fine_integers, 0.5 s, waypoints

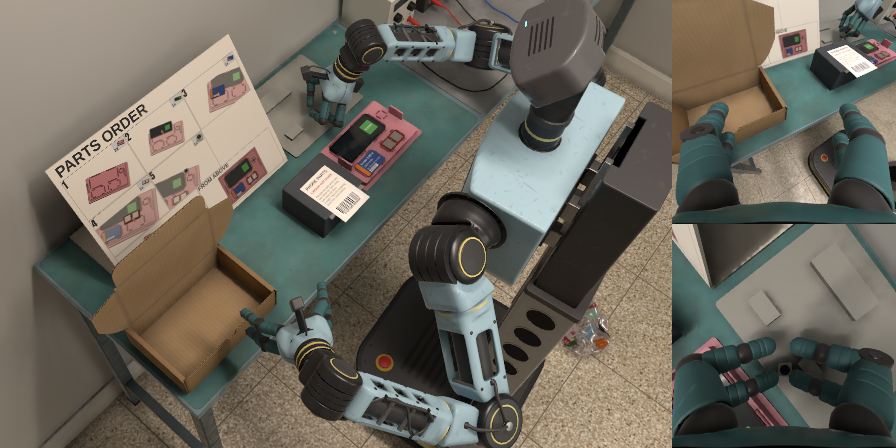R 504 -48 28, 29 31 -91, 73 -68 0, 11, tips 19 -14 108, 19 13 107, -19 12 107, -19 -13 107. L 252 404 152, 68 -47 -56, -56 -83 2, 112, tips 19 66 131, 19 -66 131, -19 -66 131, -19 66 131. Base. Camera -27 799 1247, 24 -45 -86, -83 -56 6
50379,-4766,2811,-26690,-11583,-5881,1114,1857,-1439,10767,1857,1295,10681,-1857,1243,10685,-1857,-1299,10679,25203,40383,15218,24409,-7261,12787,11170,1857,6611,13103,1857,-6616,13100,-1857,-6616,13100,-1857,6615,13101,0,0,0

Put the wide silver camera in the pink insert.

50409,-4764,1396,-26824,-11364,-5892,1258,1857,-1413,10908,1857,1494,10895,-1857,1446,10907,-1857,-1501,10901,25222,40382,15211,24408,-7263,12793,11170,1857,6612,13103,1857,-6616,13100,-1857,-6616,13100,-1857,6616,13100,-1,-8,-1
